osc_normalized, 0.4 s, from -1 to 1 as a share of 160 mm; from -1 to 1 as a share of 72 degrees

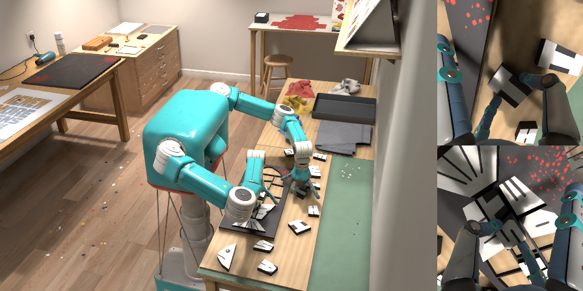R 322 -95 60, 1 -10 -100, -27 96 -10, 36, tips 0 -24 123, 91 0 113, 0 26 123, -87 0 115. L 481 75 37, 0 1 -100, 43 90 1, 42, tips 0 28 123, 96 0 109, 0 -28 123, -94 0 110. Base. Camera 663 -1400 1212, -30 79 -54, 94 33 -4

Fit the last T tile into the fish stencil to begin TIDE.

[-0.002, 0.006, -0.040, 0.000, 0.000, 0.000, 0.66, 0.000, 0.000, 0.000, 0.000, 0.000, 0.000, 0.000, 0.000, 0.000, 0.000, 0.000, 0.000, -0.002, 0.000, -0.019, 0.000, 0.000, 0.000, 0.63, 0.000, -0.019, -0.012, -0.024, 0.000, 0.015, 0.000, 0.026, -0.012, 0.019, 0.000, 0.019, 0.000, 0.000, 0.000]
